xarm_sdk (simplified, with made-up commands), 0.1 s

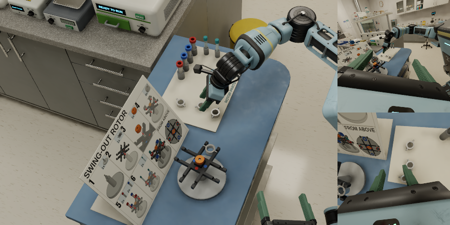R 594 -367 1025, 46 -3 -89, -10 -99 -2, 48. L 425 116 1226, 6 -100 -7, -93 -3 -37, 110. Base. Camera 616 591 2296, 7 -59 -81, -99 4 -11
right.set_servo_cartesian([594.5, -366.7, 1024.8, -178.8, -27.7, -6.4])
right.set_gripper_position(370)
left.set_servo_cartesian([425.1, 115.7, 1226.2, -100.5, -67.6, -166.8])
left.set_gripper_position(850)
base.move(0.0, 0.0, 0.0)

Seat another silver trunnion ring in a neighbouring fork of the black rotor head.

right.set_servo_cartesian([596.7, -410.0, 1003.1, -179.7, -30.3, 1.2])
left.set_servo_cartesian([425.1, 115.8, 1226.3, -100.5, -67.6, -166.8])
base.move(0.0, 0.2, 0.0)
